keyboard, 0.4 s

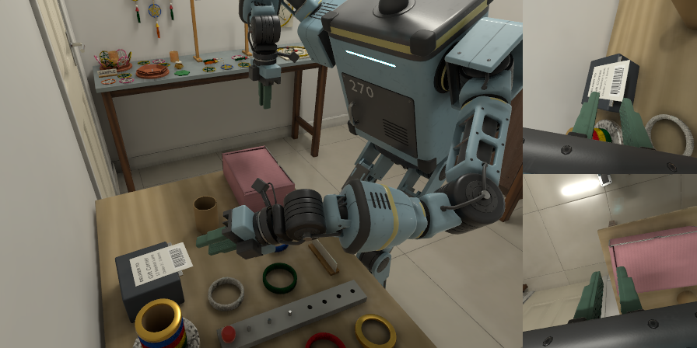R 10 402 976, 0 100 0, 40 0 -91, 19. L -104 495 481, -86 49 14, 51 82 26, 28. Base. Camera 626, 0 56 83, 100 0 0

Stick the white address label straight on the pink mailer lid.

R> a3 w11 L> a7 w11 B 1 6 0.3
